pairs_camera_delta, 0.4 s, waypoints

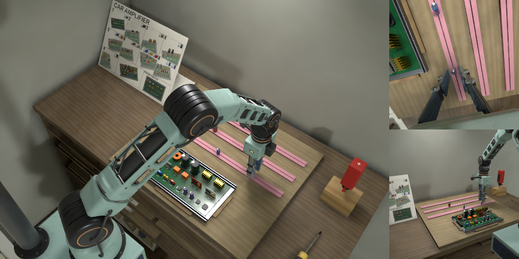R 204 135 1322, 0 64 77, 64 -59 49, 27. Base. Camera 1170, 0 -64 -77

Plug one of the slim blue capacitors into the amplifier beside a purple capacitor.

position x=+0 y=+9 z=+11 rotation rx=+0.1 ry=+0.1 rz=+0.0 | base forward=+0 left=+0 turn_left=+0.0
